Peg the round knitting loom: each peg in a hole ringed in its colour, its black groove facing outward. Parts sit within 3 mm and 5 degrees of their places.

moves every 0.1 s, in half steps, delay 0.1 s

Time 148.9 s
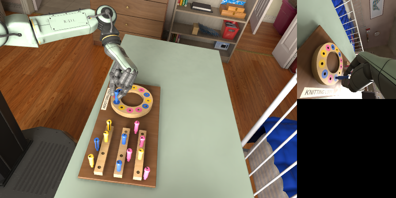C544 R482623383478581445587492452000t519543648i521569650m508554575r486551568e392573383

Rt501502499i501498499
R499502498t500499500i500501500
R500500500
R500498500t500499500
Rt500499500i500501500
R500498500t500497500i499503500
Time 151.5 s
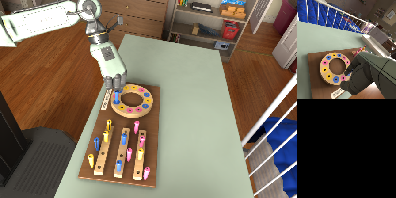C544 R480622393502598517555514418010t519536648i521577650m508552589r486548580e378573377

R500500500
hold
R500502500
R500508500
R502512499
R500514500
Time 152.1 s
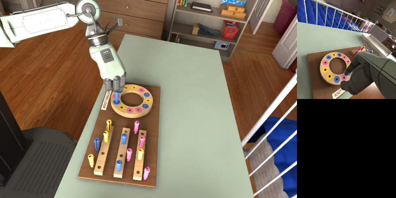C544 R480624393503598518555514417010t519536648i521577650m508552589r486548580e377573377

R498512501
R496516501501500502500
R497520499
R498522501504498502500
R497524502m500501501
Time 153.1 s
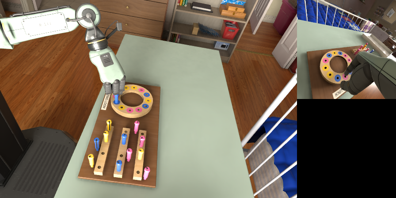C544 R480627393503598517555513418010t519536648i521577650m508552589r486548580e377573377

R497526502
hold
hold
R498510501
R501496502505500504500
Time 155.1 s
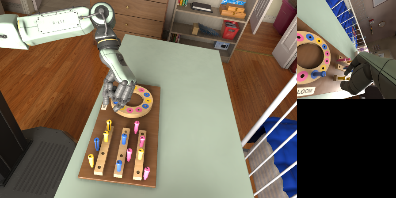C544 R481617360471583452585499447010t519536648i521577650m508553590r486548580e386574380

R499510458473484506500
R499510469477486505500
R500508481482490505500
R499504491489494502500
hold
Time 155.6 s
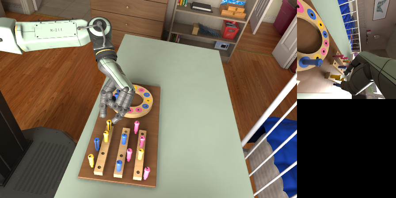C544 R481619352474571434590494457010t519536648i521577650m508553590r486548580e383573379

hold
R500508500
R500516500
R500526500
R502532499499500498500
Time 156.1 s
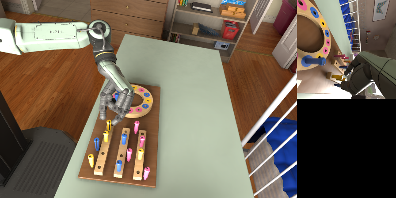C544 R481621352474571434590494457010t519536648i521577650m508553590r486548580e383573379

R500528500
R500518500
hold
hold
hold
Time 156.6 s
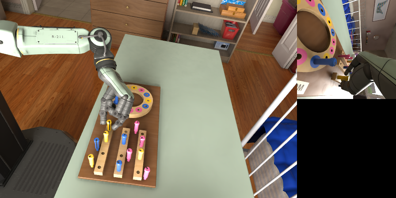C544 R481626352474571434590493457010t519536648i521577650m508553590r486548580e384573380

Rt500503500i500496500
Rt500504500i501494500
Ri501494500
Rt500504500i501494500
Rt500503500i501494500
Rt500504500i501494500
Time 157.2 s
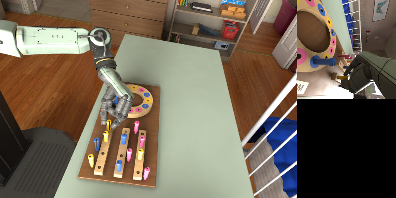C544 R481626352474571434590493457002t519540648i522570651m508552590r486548580e384573380

Rt500501500i500496499
Rt501505498i501493497m500500498r500501498
Rt501510497i501490496m500499496r500500496
hold
R500496500t501511497i502490497m500500496r500500497
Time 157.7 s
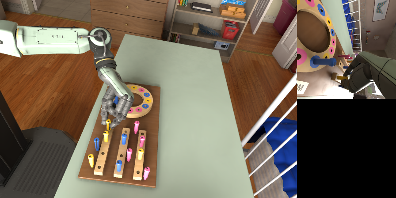C544 R481626352474571434590493457000t520541648i522567650m508552588r486549578e384573380

R500488500m500500496r500500497
R499478503500498500500m500500496r500500497
R501468504500494500500m500500496r500501497
R508468512500486500500m500500496r500501497
R515474523500476500500
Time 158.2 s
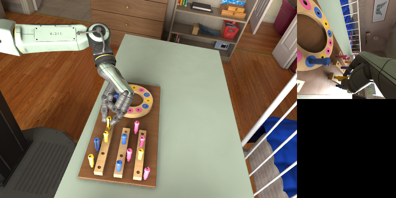C544 R481621353477571433592493461000t519541648i522567651m508552581r486549572e381573379

R523484535499468498500m500501497r500501497
R529490541499464498500
R532494541499464498500
R533498543499464498500m500501498r500502498
R531502544502464499500
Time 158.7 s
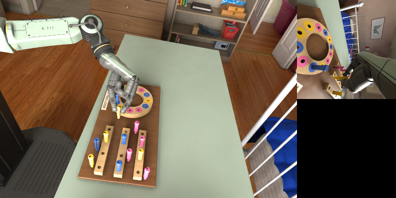C544 R489617362497570429599492488000t519541648i522567651m508553577r486550569e378573377

R531502544502464499500
R533504543502462499500
R532504541502462499500
R532504541501464497500
R533506540501464497500
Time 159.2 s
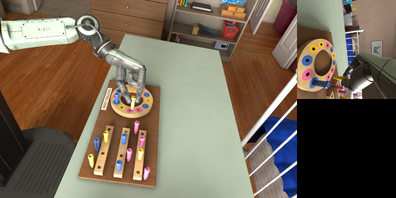C544 R499618374522570432597492523000t519541648i522567651m508554576r486552567e375573377

R533506540502464499500
R533506540503462498500
R529508536503464498500
R523510528502466499500
R516508518502474499500
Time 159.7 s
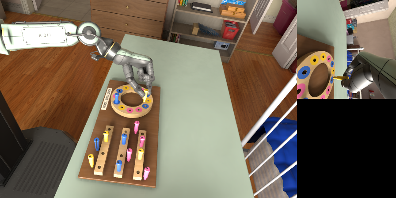C544 R508619386545570444584490554000t519541648i522567651m508554576r486552567e376573378

R510506508502486499500
R504504502502494499500
Rt503510497
hold
hold
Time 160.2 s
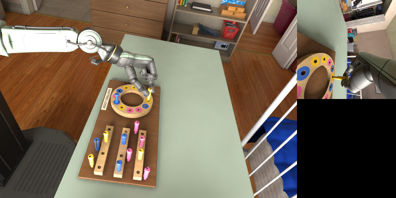C544 R511621389552570451576489564000t520542648i522567651m508554576r486552567e376573378

R501504502
R501506502
R501504502501502502500
hold
R500504500500500500500
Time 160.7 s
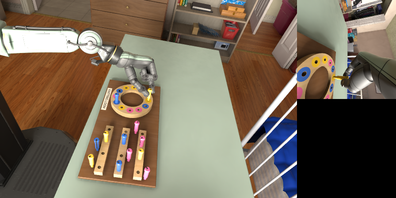C544 R511622389551570451576489564000t520542648i522567651m508554576r486552567e377573378

hold
R499508498
R499510498
hold
hold
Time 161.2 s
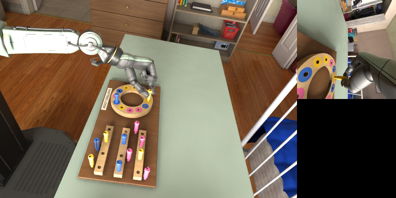C544 R511623389552570451576489564000t520542648i522567651m508554576r486552567e377573378

Rt502507498i501492497
R500502500t500502499i500497499
R500500500t500499500i500501500
hold
R500498500i500501500
Rt501499500i500501500
R500496500t501497500i500503500
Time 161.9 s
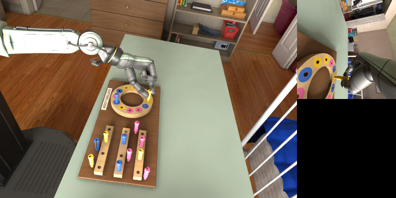C544 R511623389551570451576489564003t520540648i522570651m508554576r486552567e377573378

R499494498t500493500i499508499m500499503r500498503
R499484496504500507500m500500505r500497507
R499472496510500515500t500497500i499505500m500499509r500497508
R498466494516498521500t500501500m500499508r500498508
R494468494519498526500m500501505
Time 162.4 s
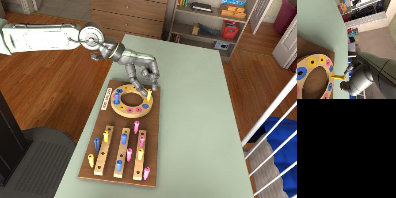C544 R510618388545578456577492564012t520534648i521578650m508552584r486548576e379573379

R491474494519500528500m500500503r500500504
R488482493519500528500m500500503
R487490492520500527500m500500502
R486496490519500528500m500500502
R488502489520502530500
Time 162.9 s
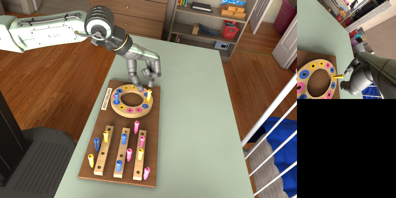C544 R506614387522594473577500564011t520535648i521577650m508553588r486548580e388574380

R486508490520502530500
R487516492519504528500
R489522490520504527500
R490526492520504527500
R493528493519504528500
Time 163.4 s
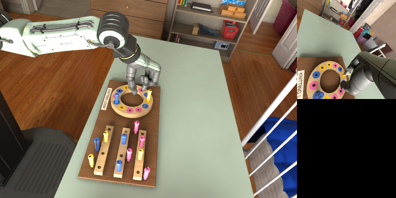C544 R502618385498599490577508563011t520535648i521577650m508552589r486548580e397573379

R498524494515504523500
R502518496511504517500
R501510497507502510500
hold
R500500500
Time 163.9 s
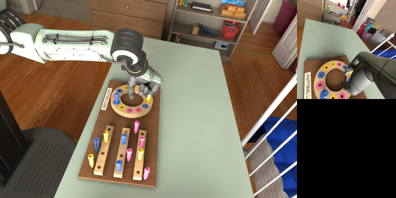C544 R500623385481598501577514562011t520535648i521577650m508552589r486548580e407572377

hold
hold
R500504500
R500508500
R500510500
R500512500500498500500
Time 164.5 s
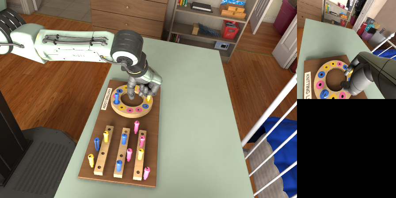C544 R501624385481598501577514562011t520535648i521577650m508552589r486548580e407572377

R498516501m500500501
R498518501498498501500
R498520501
R497522499499498503500
R494522499499498506500
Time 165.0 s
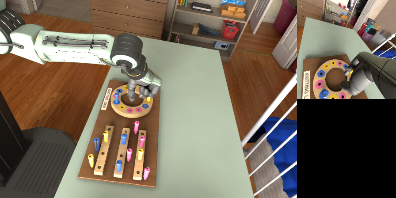C544 R501626385483598501577513563010t520535648i521577650m508552589r486548580e407572377

R494520499m499501501
R493520500
hold
R494520502
hold
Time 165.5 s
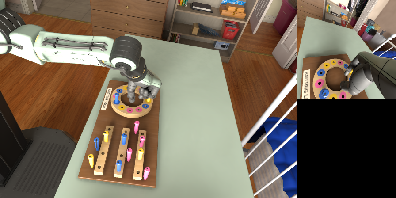C544 R501628384484599501576512563010t520535648i521577650m507552590r486548580e406572377

R494518502m500501501
R496508501
R498496501498500504500
R500478500495498496500
R498464494488496489500
R497466473484496482500m500500499
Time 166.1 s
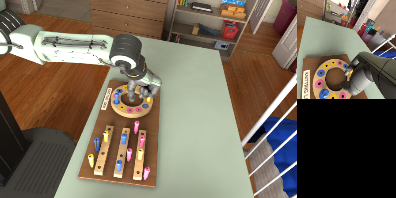C544 R501624384486599498576512564011t520535648i521577650m508553590r486548580e404572377

R502472448482494476500
R507480424480494473500
R511486404478496474500
R510490398478496474500
R512492397478498474500
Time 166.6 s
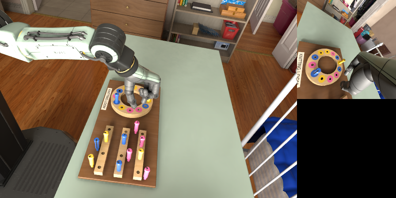C544 R503618367508598481575506565011t520535648i521577650m508553590r486548580e397573377

R510496398478498474500
R510500398480498473500
R512504397480498473500
R512508397477498472500
R511510400479500471500
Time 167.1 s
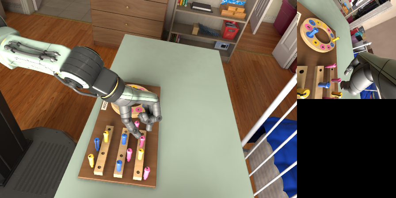C544 R508617335535586462574499567011t520535648i521577650m508553590r486548580e394573376

R509512408480500473500
R507512431482500476500
R504512459486502483500
R502508482492502491500
hold
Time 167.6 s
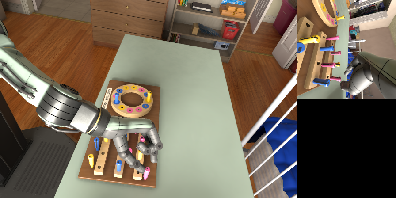C544 R510619315551570450574494567011t520535648i521577650m508553590r486548580e394573375

hold
hold
R500506500500498500500
R500516500
R500526500500498500500
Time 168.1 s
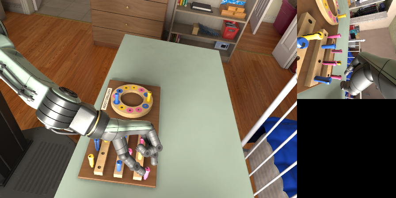C544 R510620315552569450573494568011t520535648i521577650m508553590r486548580e394573374

R501532502
R501526502
R500516500
hold
hold
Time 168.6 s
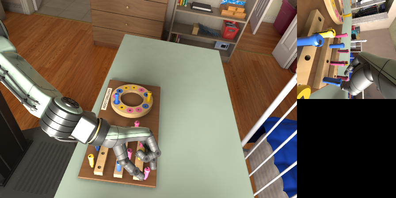C544 R511627315553569450573494568011t520535648i521577650m508553590r486548580e395573374

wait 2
Rt500502501i500496500
Rt500504500i500494500
Rt499505500i500494500
Rt500505500i501494500
Rt500504500i501494500
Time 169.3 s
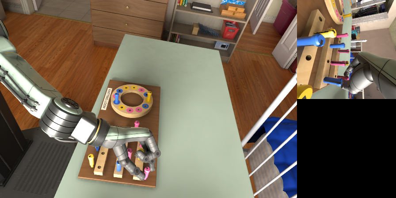C544 R511627315553569450573494568004t519539649i521571651m508553589r486548580e395573374

Rt500504500i501494500
Rt500502499i500496499
Rt501506498i501494497m500499498r500500498
Rt501510497i501490496m500500496r500500496
Rt501511497
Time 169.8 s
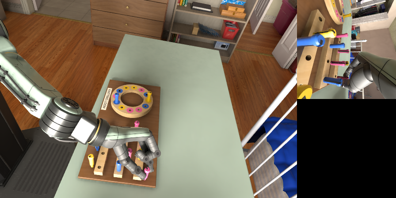C544 R511627315553569450573494568000t519541649i522568650m508553588r486548579e395573374

R500496500t501511497i502490497m501500496r500500496
R500488500m501500496r500500497
R499476503500502500500m500500496r500500497
R500462507500506500500m500500496r500501497
R501452523500510500500
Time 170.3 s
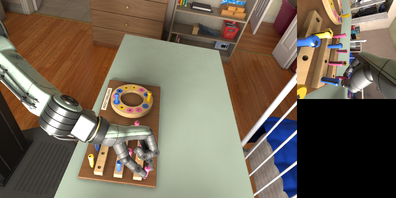C544 R510623316552569450574494567000t519542649i522568650m508553582r486548573e394573375

R501448542500518500500m500500496r500501497
R499446553500524500500
R498456559499522498500m500501497r500501497
R497474562501520497500
R497484562502520499500
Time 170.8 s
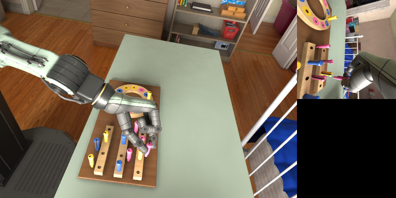C544 R510610327543569442584494555000t519542649i522568650m508553577r486550569e386574381

R499488560502520499500t502510497m500500499r500501499
R501494559501520497500
R498498559499518498500
R498500559500518500500
R499502560502520499500
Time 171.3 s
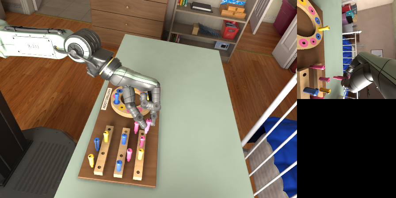C544 R509608345531569434593493536000t520542648i522568650m508554576r486551567e379573381

R499504565502522499500
R499506568500522500500
R498510570500524500500
R498514578502526499500
R500514584502528499500
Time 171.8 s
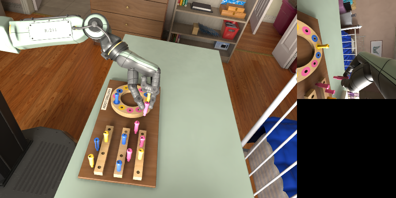C544 R508610364516569429599492515000t520542648i522568650m508554576r486551567e386574380

R500518591500532500500
R499522601500534500500
R500524605502534499500
R497524602502534499500
R498526585501534502500
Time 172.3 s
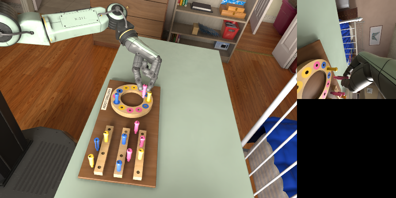C544 R506615391496569427598490485000t520542648i522568650m508554576r486551567e406571392

R499528565501532502500
R501522538503520501500
R502512513503508501500
R500506500
hold
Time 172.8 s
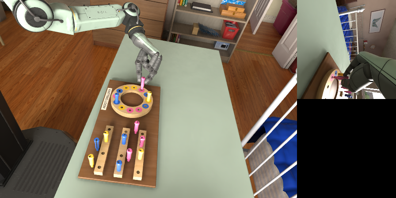C544 R506621403482569429593489466000t520542648i522568650m508554576r486551567e417567402

hold
hold
R500502500500506500500
R500504500499510498500
R500504500
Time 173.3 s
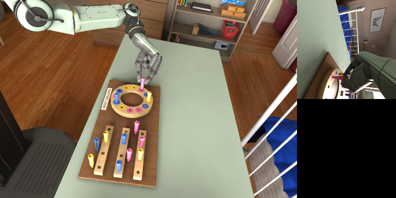C544 R505621403480569430592489463000t520542648i522568650m508554576r486551567e419566403

R501504502500502500500
R501504502
R500504500
R499506498
R499510498
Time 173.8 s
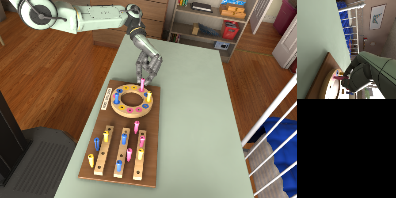C544 R505622403479569430592489461000t520542648i522568650m508554576r486551567e419565403

hold
Rt504510497
hold
hold
Rt502505499i501495498
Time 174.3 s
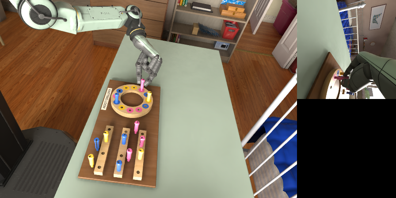C544 R505623403479569430592489461000t519542648i522568650m508554576r486551567e419565403

R499502498t499500500i500499500
R499500498t500499500i500501500
Rt500499500
R500498500i500501500
R500496500t501499500
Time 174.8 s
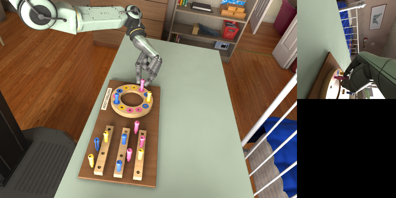C544 R505623403479569430592489461002t519541648i522570651m508554576r486551567e419566403

Rt500495500i499505500m500500501r500500501
R498494501t500493500i499508499m500500502r500498506
R498484501509500499500t500495500i499506499m500499508r500499506
R500474500518500498500t500499500m500499505r500499506
R496470501527500497500m500499508r500499506
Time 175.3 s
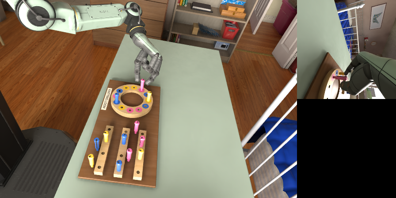C544 R505619403480574435592491461011t519534648i521577650m508553582r486550573e417567401

R491472501531500496500m500500506r500499506
R489476505533500495500m500500506r500499504
R488482508534502494500
R487490509534502494500
R487496509533502495500m499500501
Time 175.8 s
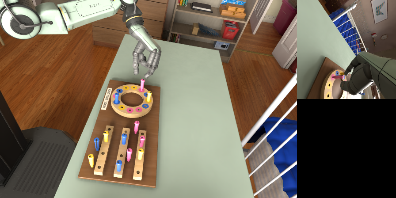C544 R503614406483590459591499459010t519535649i521577650m508552589r486548579e410570395

R487502509533504495500
R486508507534504494500m500500501
R486516507533504493500
R486522507533504493500
R489526505534506494500
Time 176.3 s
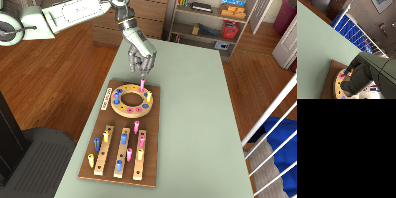C544 R499617410488599491590507457010t519535649i521577650m508552590r486548579e401572388

R492528503533506495500
R494524499527504494500
R495518496520504494500
R499510498512504497500
hold
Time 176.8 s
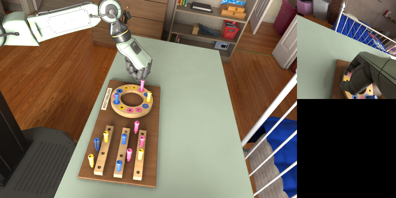C544 R497623411493598517588514456010t519535649i521577650m508552590r486548579e392573382

R500502500
hold
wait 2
R499502498
R499508498
R499514498
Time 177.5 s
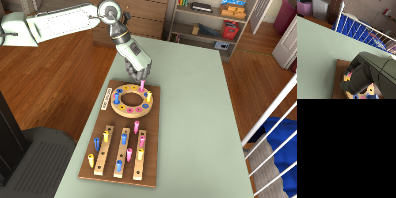C544 R497624411493598517588514455010t519535649i521577650m508552590r486548579e392573382

R497516499501498502500
R497522499
R497526499
R494530499502498503500m499501500
R494530499503498505500
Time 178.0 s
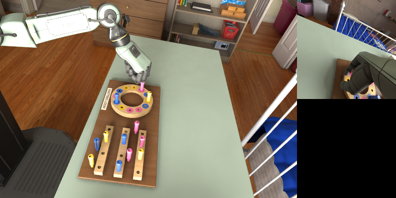C544 R497627411494598517589513456010t519535649i521577650m508552589r486548579e391573382

R494524499
Rm500501501
hold
Rm500501502
R496520501
